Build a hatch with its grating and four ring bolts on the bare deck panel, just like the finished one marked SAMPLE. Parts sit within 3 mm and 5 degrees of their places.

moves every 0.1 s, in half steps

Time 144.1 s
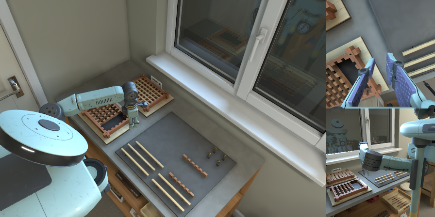C549 R472791473500600500528500404027e386735439

R590500442499538499500
R592500444500538500500
R589500444500536500500
R592500444500538500500
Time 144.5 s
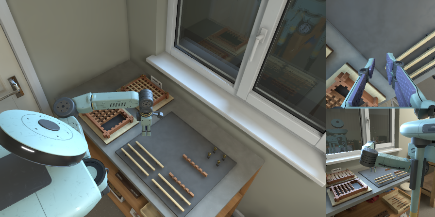C549 R491791461499600500501500400027e400734447

R590500442499538499500
R589500444499536499500
R589500444499536499500
R592500444500538500500
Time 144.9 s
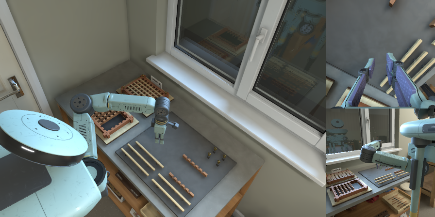C549 R507791450500600500477500403027e417734453

R592500444500538500500
R589500444500536497500
R589500444500536497500
R589502444500538500500
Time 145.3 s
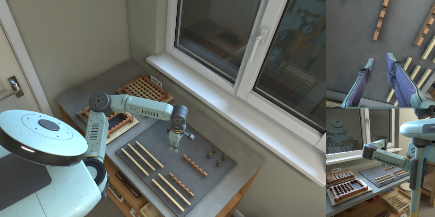C549 R529791437500600500449500414027e438734455

R593504442500538500500
R589508444500534497500
R582516448500530497500
R568526457500522497500
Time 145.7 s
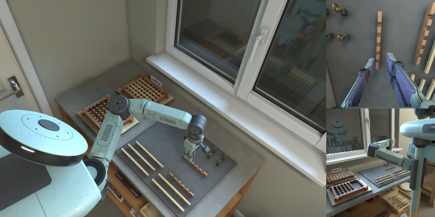C549 R547794425500600500430500429027e459736453

R551530469501512499500
R528526485
R508518494
R500508500499500499500
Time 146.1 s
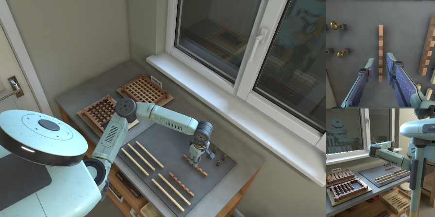C549 R552798422500600501427500431027e467739451

R499502501
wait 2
R500500500
hold
R500508500
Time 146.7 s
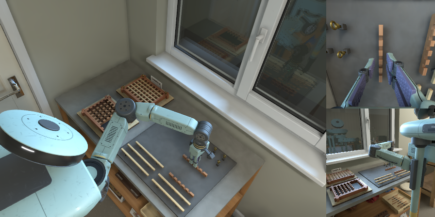C549 R552798422500600500427500431027e467739452

R500516500
R500526500
R500530500
R500526500
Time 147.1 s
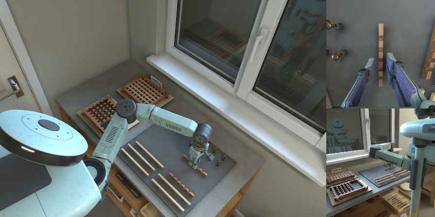C549 R552803422500600500427500431027e467741452

R500518500
hold
R500504500
R500500500500500500473
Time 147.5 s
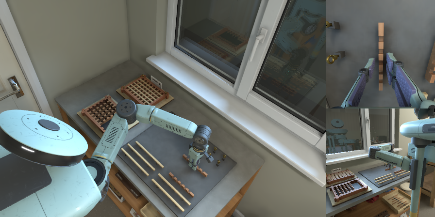C549 R552806422500600500427500431027e467742452

hold
hold
hold
hold
hold
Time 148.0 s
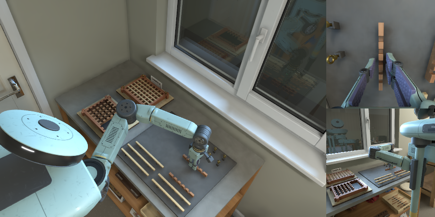C549 R552806422500600500427500431021e467742452

hold
hold
hold
hold
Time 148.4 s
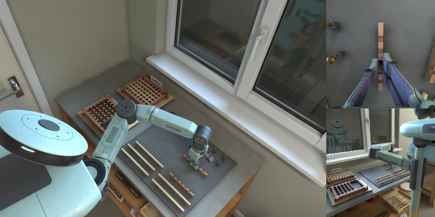C549 R552806422500600500427500431010e467742452

hold
R500488500
R499470499
R487444507500498500500
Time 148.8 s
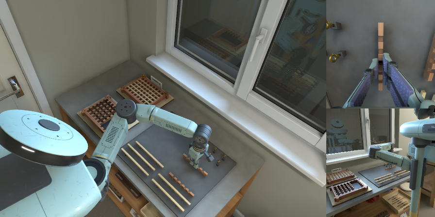C549 R552804422500600500427500431009e467741452

R472426518500494500500
R447434533500484500500
R423454546499472501500
R411478553499464501500
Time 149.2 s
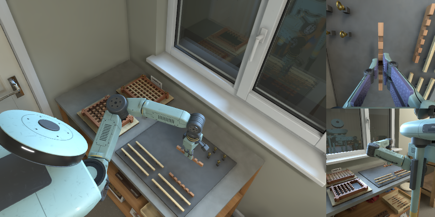C549 R542790428501600500436500424009e455734453

R408492556499462501500
R410498555500462503500
R408500556500460503500
R407500558500460503500
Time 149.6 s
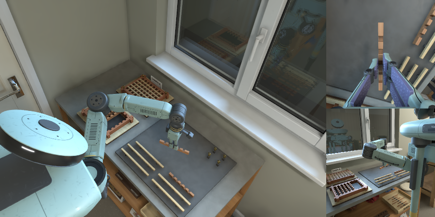C549 R522789440500600500460500408009e433732454

R408500556499462501500
R408500556499460501500
R408500556499460501500
R408500556500462503500
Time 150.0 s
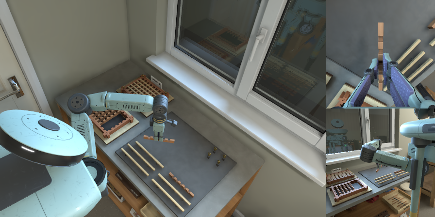C549 R503789452500600499488499401009e413732451

R410502555500462503500
R408502556500460503500
R410500555500462503500e428508468
R408500556500462503500
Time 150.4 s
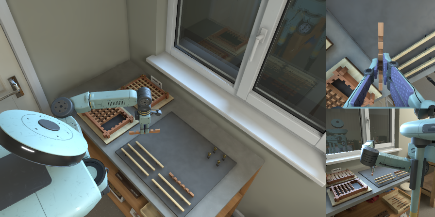C549 R484789464499600499516499401009e396733444

R410500555501462501500
R410500555501460501500
R410500555500462503500
R408502556500462503500
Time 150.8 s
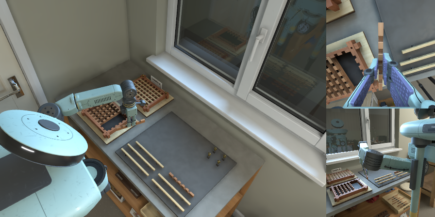C549 R467789474499600499540499408009e385734437

R407502558501462501500
R408506556501464501500
R412512552500468503500
R430520542500478503500
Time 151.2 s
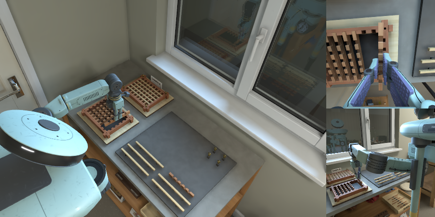C549 R448790486499600498563499422009e377735431

R454526528501490501500
R478524515
R493514504
R500506500
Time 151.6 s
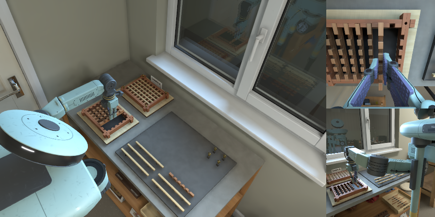C549 R439795491498600498568500427009e375737430

hold
hold
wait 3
R500498500
hold
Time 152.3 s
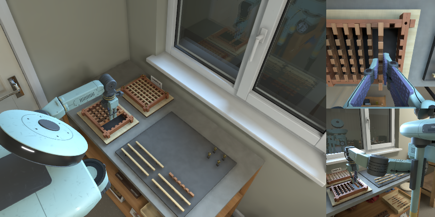C549 R439795491498600498568500427009e375738430

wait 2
R500502500
R500506500
R500508503
R500508503
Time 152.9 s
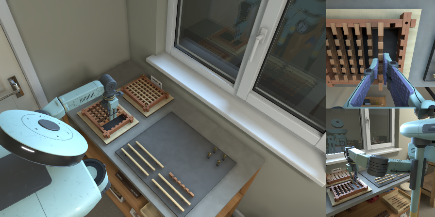C549 R439796491498600498568500427009e375738430

R501508501
hold
R501504501
R501504501501500496500
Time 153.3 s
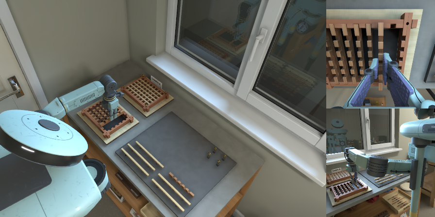C549 R439797492498600498568500427009e375738430

R500506500
R499508499503500497500
R499510499
R500510500
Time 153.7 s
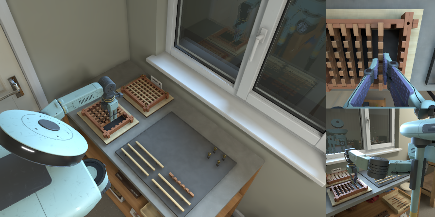C549 R439798492500600500568500427009e374740429

R500510500
R500510500
R500512500
R500512500
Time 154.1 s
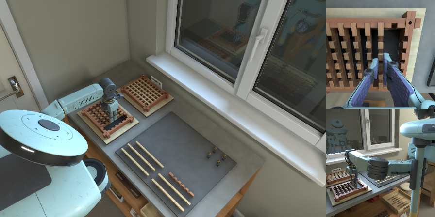C549 R439801492500600500568500427009e374741429

R500510500
hold
hold
R500500500
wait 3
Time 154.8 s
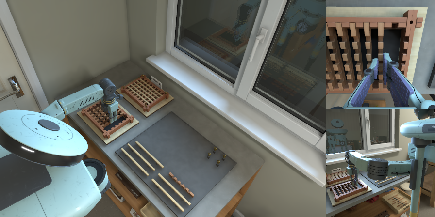C549 R439802492500600500568500427009e374741430

R500500500500500500510
R500500500500500500505
hold
hold
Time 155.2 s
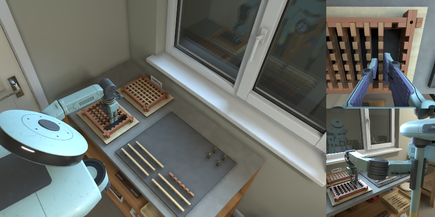C549 R439802492500600500568500427015e374741430

R500496500
R500484500
R505470494
R523458475500504500500
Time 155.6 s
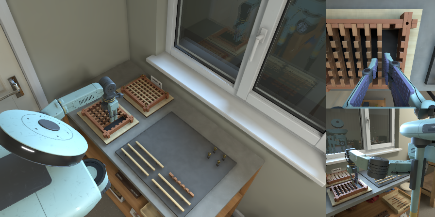C549 R440798491500600500568500427015e374740429

R544454456500512500512
R561464439500522500500
R569480430500530500500
R574492424500536500500
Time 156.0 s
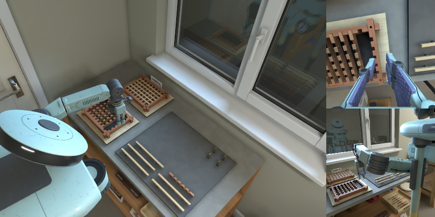C549 R451791479500600501557500418025e376735429

R572498427500536500500
R572500427497538500500
R573500426497538500500
R573502426499538499500
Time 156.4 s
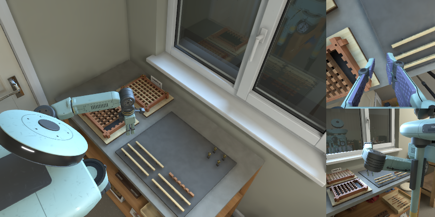C549 R466791464499600500533500405027e381734434

R572500427499538499500
R570500429499536499500
R573500426499538499500
R573500426500538500500
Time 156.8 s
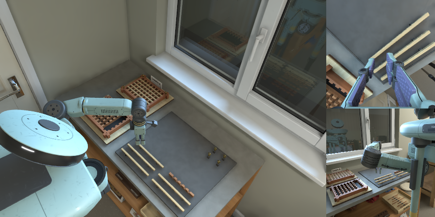C549 R482791448500600500505500400027e391733441

R572500427500536500500
R572500427499536499500
R573500426499538499500
R572500427499538499500
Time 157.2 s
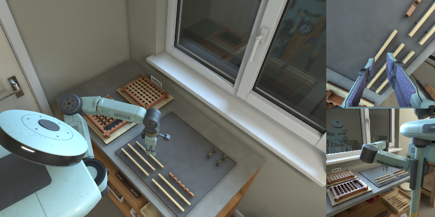C549 R498791431500600500475500403027e408731449

R573500426499538499500
R572500427499536499500
R572500427500536500500
R573502426500538500500
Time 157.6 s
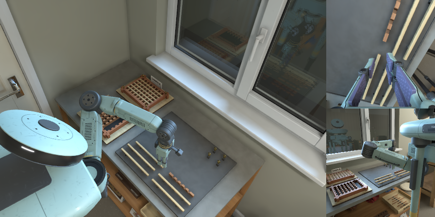C549 R514791415499600500450500413027e429729453

R573504426499538499500
R573508426499536499500
R570512429499534499500
R559522440500524497500
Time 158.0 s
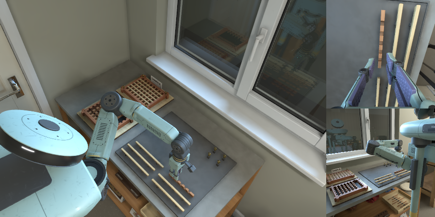C549 R528793400499600500430499429027e452729452

R545530455500514497500
R526528475
R510520490
R501510499
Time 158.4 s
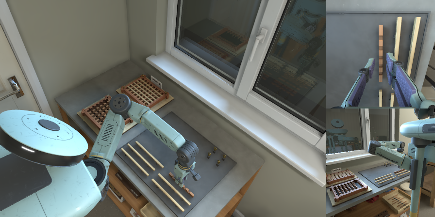C549 R533798395500600500427500432027e462731451

R500504500500500500500
R499500501
hold
hold
R500502500
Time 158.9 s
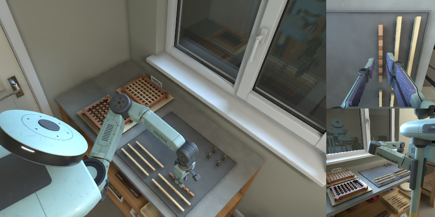C549 R533798395500600500427500432027e462731451

R500510500
R500518500
R500526500
R500532500
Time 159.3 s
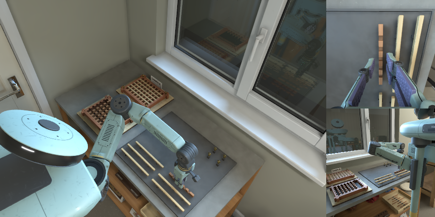C549 R533802395500600500427500432027e462733451

R500526500
R500516500
R500506500
hold
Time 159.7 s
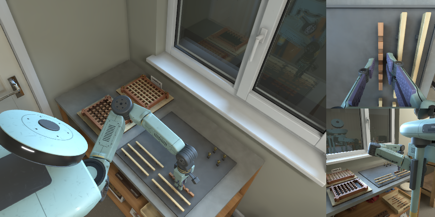C549 R533806395500600500427500432027e463735451

hold
R500500500500500500473
hold
hold
hold
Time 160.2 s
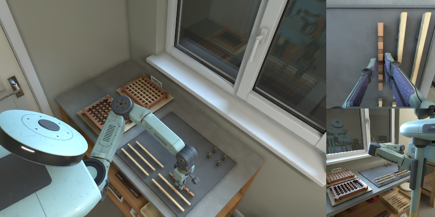C549 R533806395500600500427500432018e463735451

hold
hold
hold
hold
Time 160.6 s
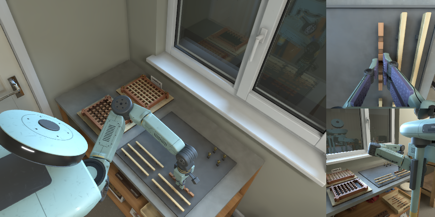C549 R533806395500600500427500432010e463735451

R500490500
R500476500
R493454507500498500500
R482432519500494500500e465480502
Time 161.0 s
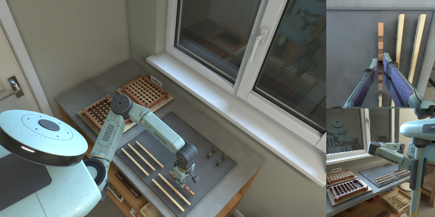C549 R533801396500600500427500431009e462732451

R463428536500486500500e444506516
R444450557499474501500e421518522
R431474570499466501500
R426486576500462503500
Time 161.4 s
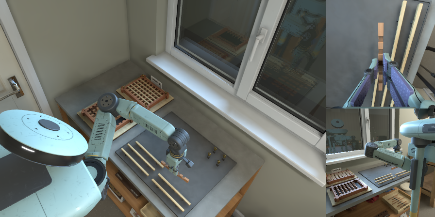C549 R522789406501600500439500420009e445733455

R427494574500460503500
R428500573500462503500
R427502574500460503500
R427500571499462501500
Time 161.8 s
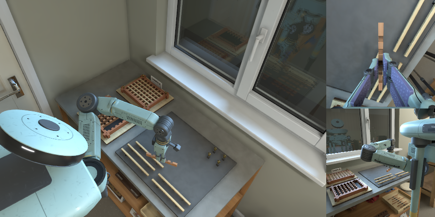C549 R509789420500600499461499408009e422734454

R428500573500462500500
R427500574501460501500
R427500574500460503500e416492464
R428500573500462503500e422488460
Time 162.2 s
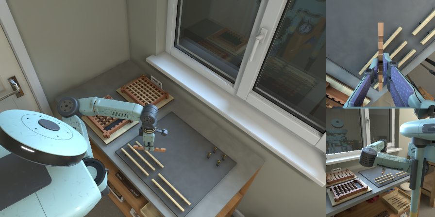C549 R491789438500600499493499400009e402735448

R430500571501462501500
R427500574501462501500
R428500573500462503500
R427500574500462503500
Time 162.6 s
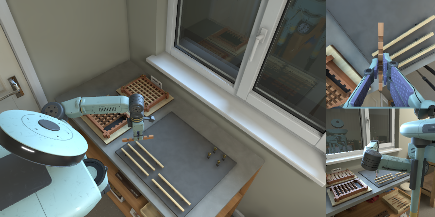C549 R476789453499600498521498402009e388735440

R428500573501462501500
R428500573501462501500
R427502574501460501500
R428502573501460501500
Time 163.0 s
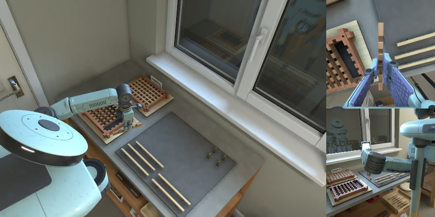C549 R463789467499600498544499410009e379736433

R428506573500464503500
R427510574500468503500
R439518561501476501500
R457524545501486501500
